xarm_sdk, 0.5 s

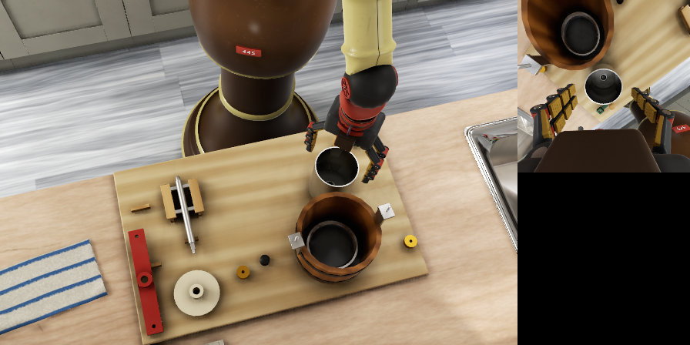R 499 239 1085, 0 -1 -100, -27 -96 1, 112. Base. Camera 1034 135 2141, -41 -4 -91, -18 98 4
arm.set_servo_cartesian([499.4, 239.4, 1085.1, 179.6, -0.1, -15.5])
arm.set_gripper_position(719)
base.move(0.0, 0.0, 0.0)

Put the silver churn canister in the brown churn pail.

arm.set_servo_cartesian([499.8, 240.1, 1045.5, 179.9, 0.2, -15.5])
arm.set_gripper_position(513)
base.move(0.0, 0.1, 0.0)
